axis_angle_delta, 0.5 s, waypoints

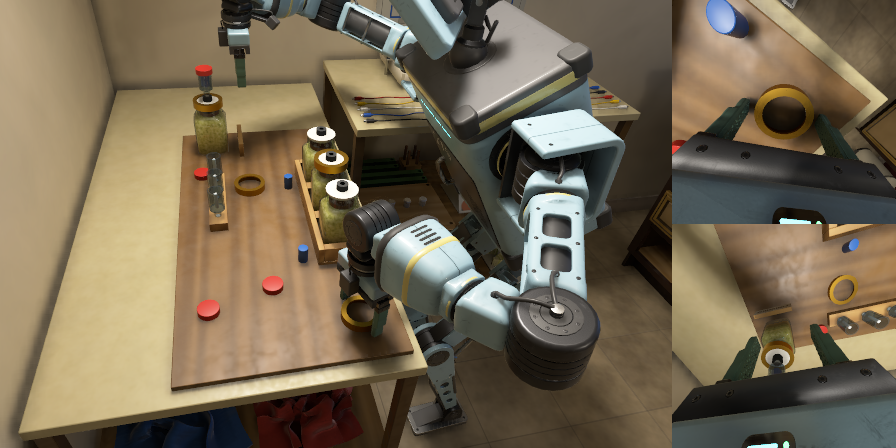R 546 -343 234, 1 0 -100, 1 100 0, 70. L 382 272 29, 0 1 -100, -34 94 1, 92. Base. Camera 595 833 735, -20 -74 -64, -97 22 5

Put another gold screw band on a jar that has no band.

right position: 0.0 0.0 0.0
left position: 0.0 0.0 -0.3; rotation: -0.02 -0.81 -0.59 0.2; gripper: 6.1
base: 0.0 0.0 0.0
